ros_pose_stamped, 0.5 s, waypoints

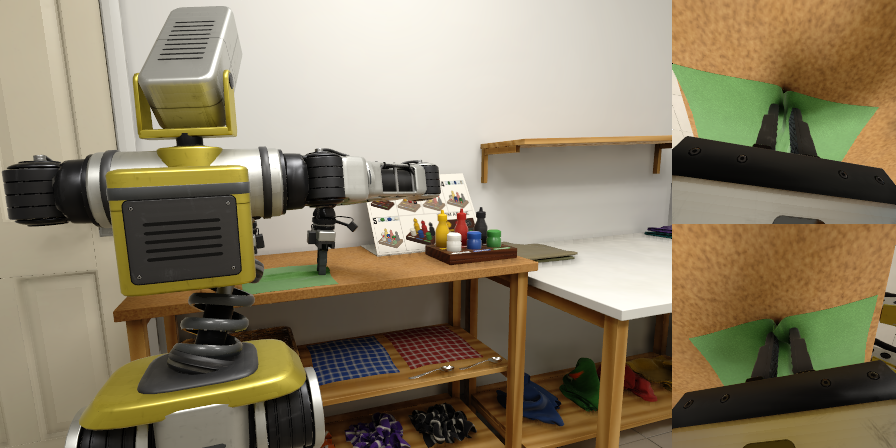R 393 -286 14, 0 10 -99, -100 3 0, 16. L 405 -93 14, 0 -10 -99, 100 -3 0, 15. Base. Camera -627 -72 301, 96 -25 -15, -26 -97 -4
right_pose: {position: {x: 0.3934, y: -0.2862, z: 0.0140}, orientation: {x: -0.695, y: 0.717, z: 0.035, w: 0.037}}
right_gripper: {position: 0.0161}
left_pose: {position: {x: 0.4046, y: -0.0933, z: 0.0140}, orientation: {x: 0.718, y: 0.694, z: -0.035, w: 0.037}}
left_gripper: {position: 0.0153}
base: {forward: 0.0000, left: 0.0000, turn_left: 0.000}

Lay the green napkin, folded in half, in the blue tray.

right_pose: {position: {x: 0.3939, y: -0.2870, z: 0.0110}, orientation: {x: -0.697, y: 0.715, z: 0.035, w: 0.037}}
right_gripper: {position: 0.0105}
left_pose: {position: {x: 0.4050, y: -0.0933, z: 0.0100}, orientation: {x: 0.717, y: 0.695, z: -0.036, w: 0.034}}
left_gripper: {position: 0.0096}
base: {forward: 0.0002, left: 0.0000, turn_left: -0.001}
